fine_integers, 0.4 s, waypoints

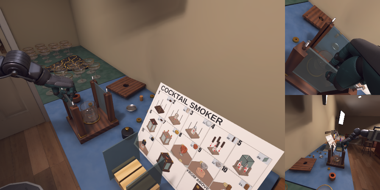R 540 -322 1051, 1 -2 -100, 98 -18 1, 0, tips 15 40 121, 24 54 121, 6 52 122, -8 29 64, -17 31 57. Base. Camera 286 -938 1457, 64 52 -56, 61 -79 -2
54036,-32176,105121,23997,19988,-51,0,1487,3981,12111,2365,5350,12081,572,5248,12230,-761,2898,6424,-1689,3095,5674,0,0,0

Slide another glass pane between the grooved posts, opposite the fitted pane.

54035,-32252,103649,23947,19955,89,25,1953,6661,10625,2106,4276,11688,448,3859,11411,-804,2831,6328,-1631,3098,5757,-9,26,0
